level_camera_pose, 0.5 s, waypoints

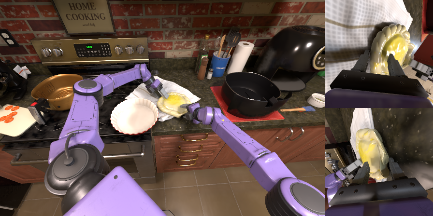R 126 550 508, -39 60 70, 35 80 -49, 56. L 6 552 635, 60 79 -13, 63 -56 -53, 53. Camera 588, 0 72 70, 100 0 0
R532638377461560570535580451056 L501638409560579487563444447053

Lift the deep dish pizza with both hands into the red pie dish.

R530640380459553574531585457046 L503640408567571480556433452045
